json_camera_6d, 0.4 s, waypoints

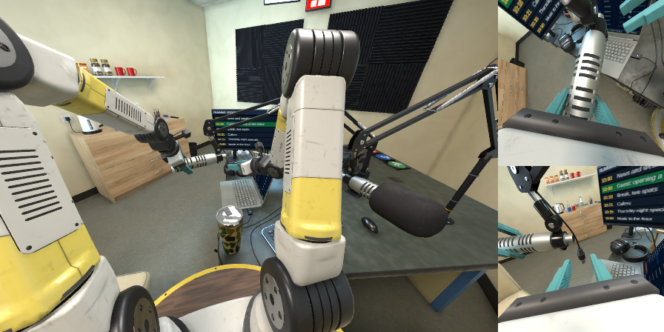R -68 -4 790, -66 -1 75, 71 -33 62, 44. L -274 0 741, 8 41 91, 43 81 -41, 52. Camera 660, 0 -89 -47
{"right": {"position": [-0.068, -0.004, 0.790], "rotation": [-0.241, -0.945, -0.222, 0.711, -0.328, 0.623], "gripper": 0.044}, "left": {"position": [-0.274, 0.000, 0.741], "rotation": [0.900, -0.422, 0.112, 0.429, 0.806, -0.407], "gripper": 0.052}}

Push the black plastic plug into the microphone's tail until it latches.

{"right": {"position": [-0.102, -0.001, 0.829], "rotation": [-0.241, -0.945, -0.222, 0.712, -0.327, 0.622], "gripper": 0.044}, "left": {"position": [-0.274, 0.001, 0.742], "rotation": [0.896, -0.429, 0.118, 0.437, 0.803, -0.405], "gripper": 0.042}}
